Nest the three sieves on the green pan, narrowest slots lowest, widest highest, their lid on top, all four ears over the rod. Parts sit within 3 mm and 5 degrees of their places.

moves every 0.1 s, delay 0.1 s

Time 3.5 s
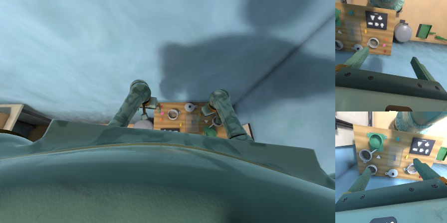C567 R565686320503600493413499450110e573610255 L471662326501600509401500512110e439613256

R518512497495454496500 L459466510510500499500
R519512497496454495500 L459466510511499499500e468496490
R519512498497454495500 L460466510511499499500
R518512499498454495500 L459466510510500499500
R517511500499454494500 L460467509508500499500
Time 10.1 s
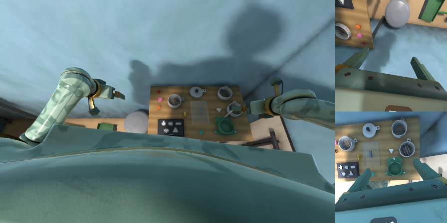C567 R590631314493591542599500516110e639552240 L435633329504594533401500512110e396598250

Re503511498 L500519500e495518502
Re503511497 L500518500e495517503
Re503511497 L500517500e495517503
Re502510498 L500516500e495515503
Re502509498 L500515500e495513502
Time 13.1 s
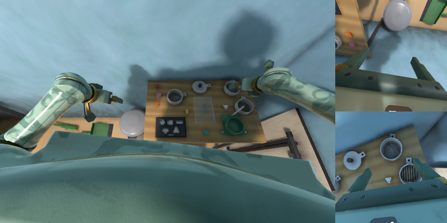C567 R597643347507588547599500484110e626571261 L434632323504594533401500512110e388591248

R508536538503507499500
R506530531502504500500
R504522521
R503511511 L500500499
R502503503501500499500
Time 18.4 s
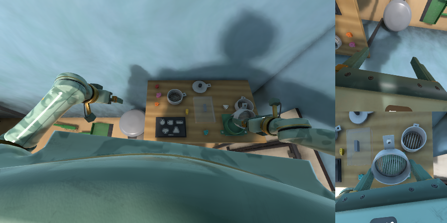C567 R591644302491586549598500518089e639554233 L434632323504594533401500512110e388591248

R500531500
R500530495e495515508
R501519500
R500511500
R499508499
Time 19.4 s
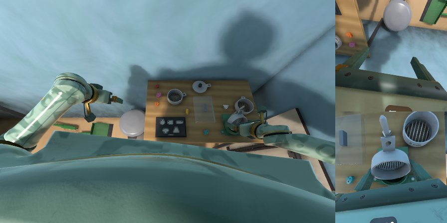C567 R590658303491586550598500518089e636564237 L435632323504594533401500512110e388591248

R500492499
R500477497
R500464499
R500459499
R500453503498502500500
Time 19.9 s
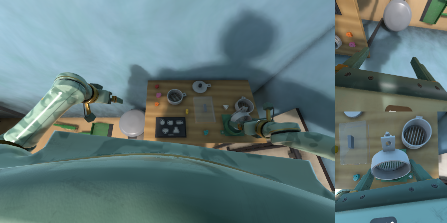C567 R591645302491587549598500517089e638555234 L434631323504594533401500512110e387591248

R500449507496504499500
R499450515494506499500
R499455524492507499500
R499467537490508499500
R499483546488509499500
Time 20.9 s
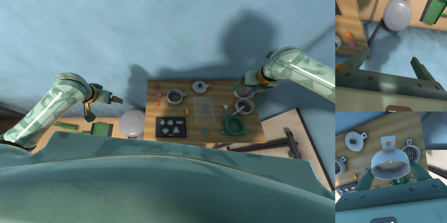C567 R590632336502599516599500487089e626564266 L434631322504594533401500512110e387591248

R499547527492508501500
R499550519495507500500
R500548512497505500500
R501539506
R501527503500501500500
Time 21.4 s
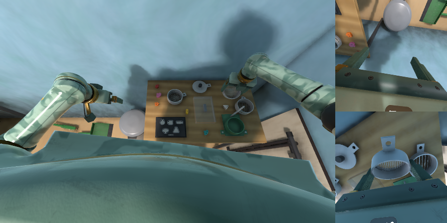C567 R589656346501600505597500477089e611575278 L434631322504594533401500512110e387591248

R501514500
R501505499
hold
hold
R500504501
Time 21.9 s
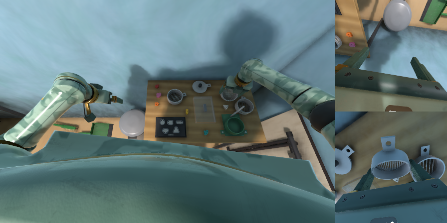C567 R589659346501600505597500477089e609577279 L434631322504594533401500512110e387591248

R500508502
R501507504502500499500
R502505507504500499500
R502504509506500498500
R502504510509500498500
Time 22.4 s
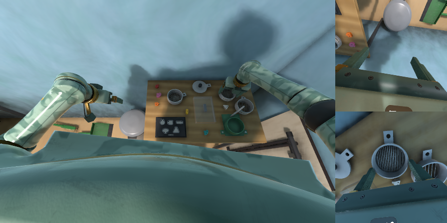C567 R590663349503600510597500477089e606578279 L434631322504594533401500512110e387591248

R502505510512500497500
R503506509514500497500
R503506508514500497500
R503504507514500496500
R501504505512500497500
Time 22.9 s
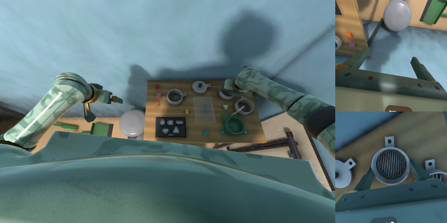C567 R591666353508594532597500477089e609581275 L434631322504594533401500512110e387591248

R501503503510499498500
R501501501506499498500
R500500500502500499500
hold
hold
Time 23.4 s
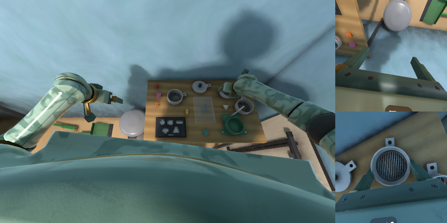C567 R591666354510591541597500477089e610582272 L434631322504594533401500512110e387591248

R500487500
R500472499
R500458497500498500500
R499451493500496500500
R499448486500495500500
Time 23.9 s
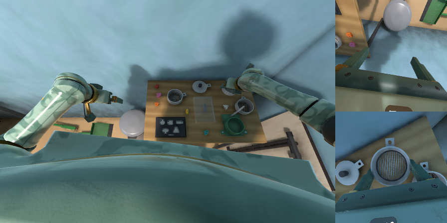C567 R591651353509591542598500480089e618576269 L434631322504594533401500512110e387591248

R500450479500493500500
R500455471500491501500
R500459465500490501500
R499466459500489500500
R499473454500489500500
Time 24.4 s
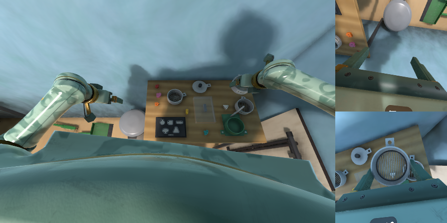C567 R591629337502590543600500496089e632562256 L434632322504594533401500512110e387591248

R500481450499489501500
R500487448499490501500
R500496446500491500500
R500504448500492500500
R500511456
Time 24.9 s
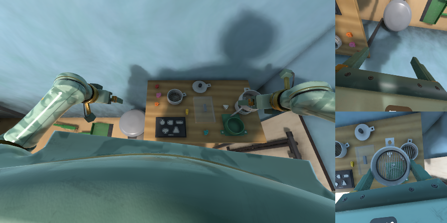C567 R591624310494590543599500513089e640549235 L434631323504594533401500512110e387591248

R500517465499497500500
R500518479
R500515491
R500508497
hold
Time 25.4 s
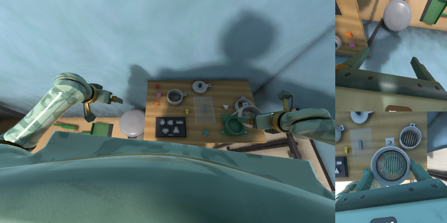C567 R591632300493590542599500516089e640547231 L434631322504594533401500512110e387591248

hold
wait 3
R500500500
R500502501
R500505501
R500507500
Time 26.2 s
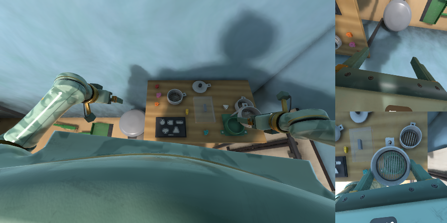C567 R591633300493590542599500516089e640548232 L434631322504594533401500512110e387591248

R500510499
R500513499
R499520500
R500527500
R500531500
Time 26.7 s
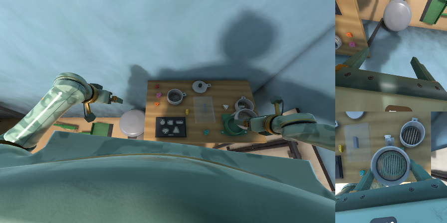C567 R591643300493590542599500516089e639554234 L434631322504594533401500512110e387591248

R500532500
R499529500
R500524500
R500517500
R500511500
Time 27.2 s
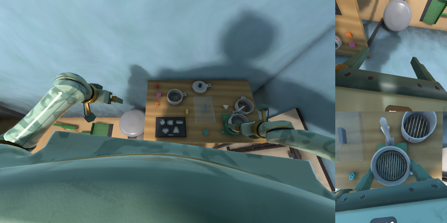C567 R591657300493590542599500516089e636562236 L434631322504594533401500512110e387591248

R500508500
R500507500
R500505500
hold
R500501500
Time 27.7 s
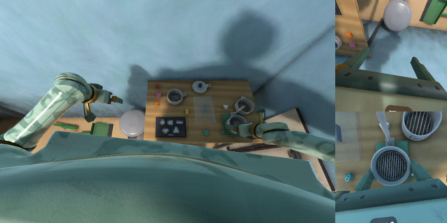C567 R591660300493590542599501516089e635564237 L434632323504594533401500512110e387591248

hold
R500501500500500500522
hold
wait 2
R500498499
R500486500
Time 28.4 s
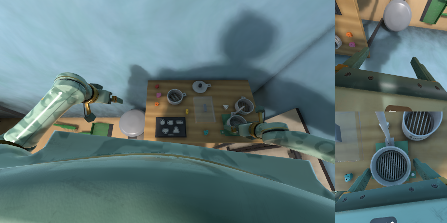C567 R590660300492590542599501516110e635564237 L434631322504594533401500512110e387591248

R499472500
R495459502500501500500
R490453506500503500500
R480455513499507500500
R469463519499510500500e495509523
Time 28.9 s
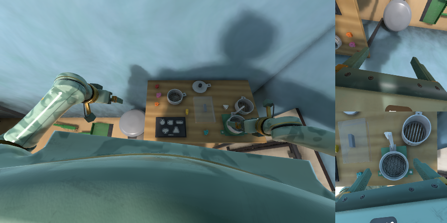C567 R588642302494590542599501512110e638557237 L434631323504594533401500512110e387591248

R461475524499512500500
R456485527499514500500
R454495527498515500500
R454501528498517500500
R455506527498518500500
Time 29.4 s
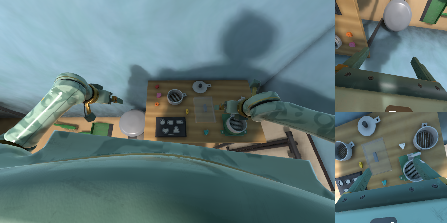C567 R566633315504592540599501488110e624574259 L434632323504594533401500512110e388591248

R454509527499518500500
R455512526499518500500
R456514525499517500500
R457516525499516500500
R457519525499516501500
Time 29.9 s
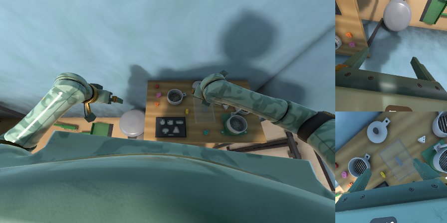C567 R542639329516593533590500456110e595587279 L434632323504594533401500512110e388591248

R457521525499514501500
R458522524499512501500
R459524524500509501500
R462525522501506501500
R472523517501503501500
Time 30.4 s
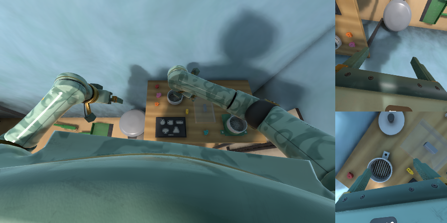C567 R519651342522594526578499437110e564589288 L434632323504594533401500512110e388591248

R483519512
R492511506
R499504502
R502501500501500500500
hold
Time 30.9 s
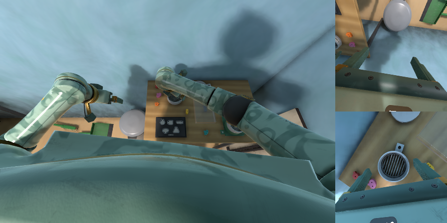C567 R512657346522594526576500436110e556588289 L434632323504594533401500512110e388591248

hold
R501511499
R501521497
R500521497
R499516499
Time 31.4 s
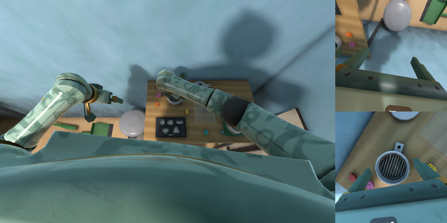C567 R513663345522594526576500435110e554589287 L434632323504594533401500512110e388591248

R500509499
hold
hold
hold
R500499500500500500460
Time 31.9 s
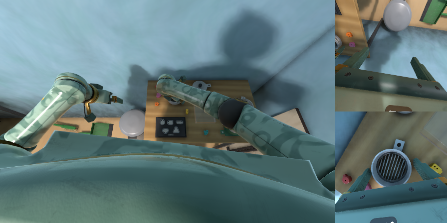C567 R513667345522594526576500435110e552589287 L434632323504594533401500512110e388591248

R500499500500500500460
R500500500500500500460
R500500500500500500490
R500492500500500500490
R501480499500499500490
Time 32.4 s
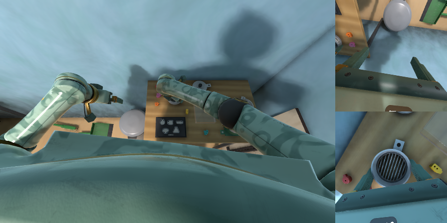C567 R513666345522594526576500435089e553589287 L434632323504594533401500512110e388591248

R509469495500498500500
R523465487500495500500
R534465482500491500500e558502496
R539468479499487499500
R540471479499483499500
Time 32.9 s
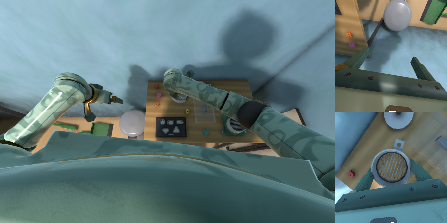C567 R523650340519594530583501444089e577590285 L434632322504594533401500512110e387591248

R541473478499480499500
R542475477499477499500
R542477476499475499500
R543478475500474500500
R543479475500474500500
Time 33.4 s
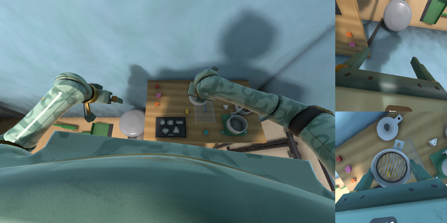C567 R544636328506594535598500481089e609581274 L434632322504594533401500512110e387591248

R543480475499474500500
R544482474499474500500
R544484474500475500500
R545486473500477500500
R546489473500480500500
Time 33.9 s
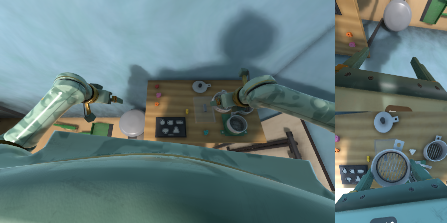C567 R567627314490593534596500528089e633562251 L434632322504594533401500512110e387591248

R547495473500484500500
R543502475500488500500
R535511480500492500500
R523516487500495500500
R513517493
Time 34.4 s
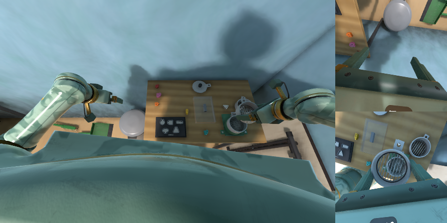C567 R588628302482593532587500549089e640546233 L434632323504594533401500512110e387591248

R505512497
hold
hold
hold
hold
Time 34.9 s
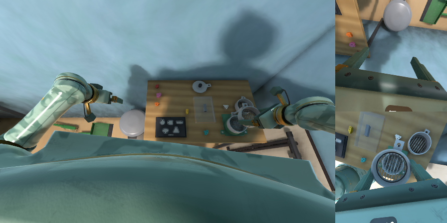C567 R590632301482593531586500550089e640547233 L434632322504594533401500512110e387591248

R500500500
R500501501500501500500
R500505501
R500508500
R500510499
R500513499
R500520500
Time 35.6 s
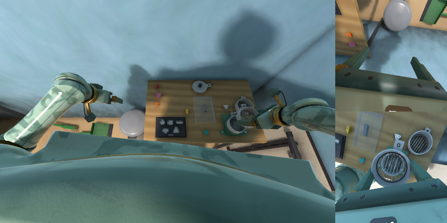C567 R590635301482593531587500549089e640549234 L434632322504594533401500512110e387591248

R500526500
R500527500
R500524500
R500518500
R500512500
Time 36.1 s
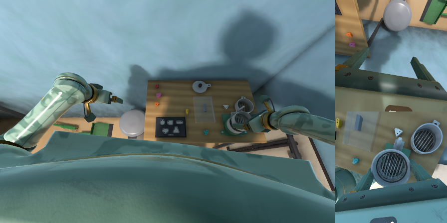C567 R590649301482593531587501549089e637557237 L434631322504594533401500512110e387591248

R499509500
R500507500
R500504500
hold
hold
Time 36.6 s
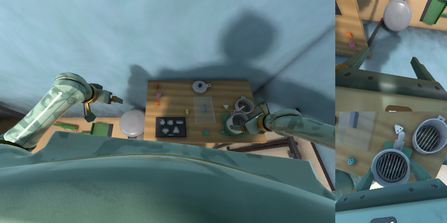C567 R590653301482593531587500549089e637559238 L434632323504594533401500512110e388591248

R500501500500500500521
hold
hold
R500500500
R500498500
R500488500
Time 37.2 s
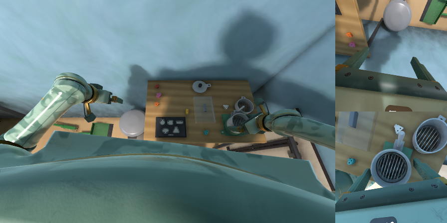C567 R590653301482593531587500549110e637559238 L434632322504594533401500512110e387591248

R501475501
R506465508499505499500
R511461517497510499500
R516464525496518499500
R521468530494525498500
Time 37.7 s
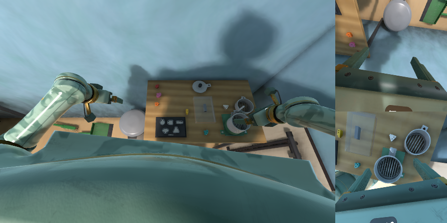C567 R595636308488594531593500536110e639552237 L434632323504594533401500512110e387591248

R523476533493529498500
R523485534492531499500
R523500532492533500500
R521515529492533500500
R516531522492532501500
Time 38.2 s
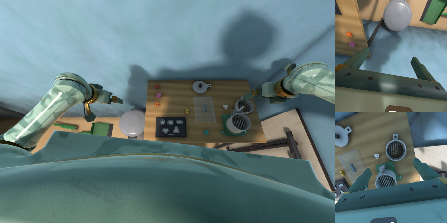C567 R607632325503598518598501479110e635558251 L434632322504594533401500512110e387591248

R511542514493530501500e483521528
R507547508495525501500
R504546505497519501500
R502539501498511501500
R501528499
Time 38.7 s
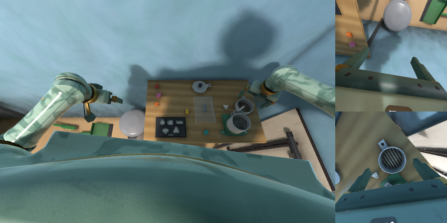C567 R610655330504600506582500442110e626569262 L434631322504594533401500512110e387591248

R500514499
hold
hold
hold
R501511499
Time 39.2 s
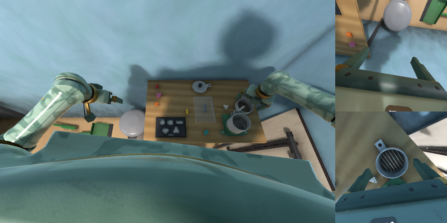C567 R610658329505600507581500442110e625571263 L434631322504594533401500512110e387591248

R501521499500499500500
R500523499
R500517500
R500509500
hold
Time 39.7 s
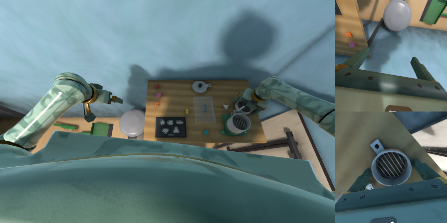C567 R610667329505600507582500443110e621575264 L434631322504594533401500512110e387591248

hold
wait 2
R500499500500500500460
R500499500500500500460
R500499500500500500460
R500500500500500500490
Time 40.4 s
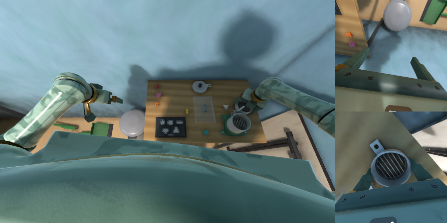C567 R610667329505600507582500443089e621575264 L434631322504594533401500512110e387591248

R500498500500500500490
R500488499500500500490
R500475499
R499462499501498500500
R498453498500497500500
R497450495499495500500
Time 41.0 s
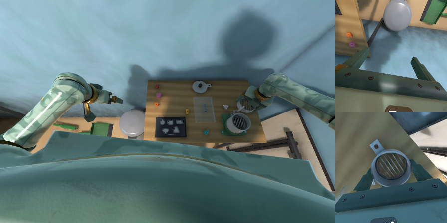C567 R610655329505600508583500444089e627568261 L434631322504594533401500512110e387591248

R495450493499494500500
R492452489500493501500
R488455483500492501500
R483462474499491501500
R478472468499491501500
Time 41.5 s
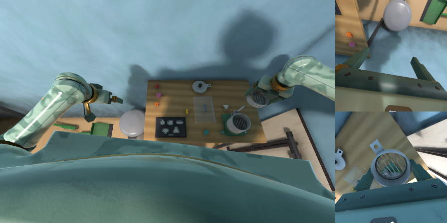C567 R606631323504600509589500455089e635556253 L434631322504594533401500512110e387591248

R475488463499492500500
R474502461499494500500
R478511466499496501500
R483515473499497501500
R488514483
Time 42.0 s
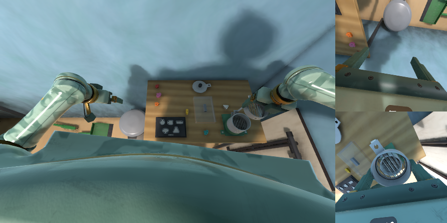C567 R594629305502600508594501465089e637554245 L434631322504594533401500512110e387591248

R493511490
R497506495
R499501498
hold
hold
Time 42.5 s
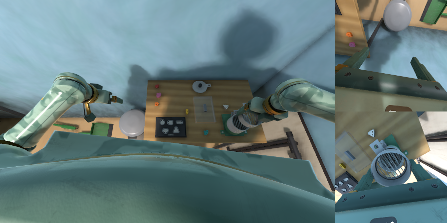C567 R591633301502600508594501466089e637556245 L434631322504594533401500512110e387591248

R499500500
R498501499
R499504499
R499508499
R500511499
R500513500
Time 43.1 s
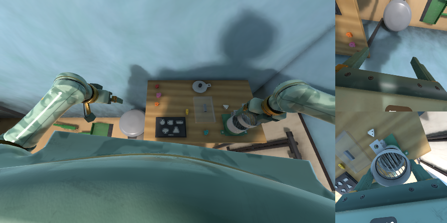C567 R591635300502600508594501466089e636557245 L434631322504594533401500512110e387591248

R500516500
R500519500
R500516500
R500512500
R499508499
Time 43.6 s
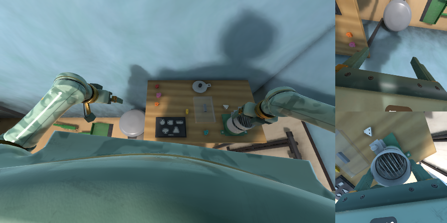C567 R591644300502600507594501466089e635561246 L434631322504594533401500512110e387591248

R500507500
R500504500
hold
R500501500501500500500
hold
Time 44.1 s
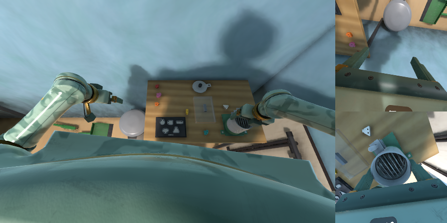C567 R591646301502600508594500466089e634562247 L434631322504594533401500512110e387591248

hold
R500501499500500500521
hold
hold
hold
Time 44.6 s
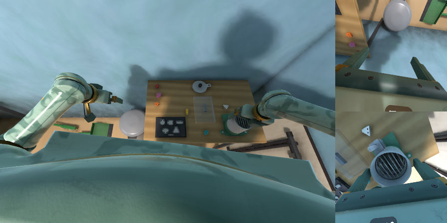C567 R591647300502600508594500466110e634562247 L434631322504594533401500512110e387591248

R500497500
R500485500
R499471502
R494460509502502500500
R488457518503504499500e500488514
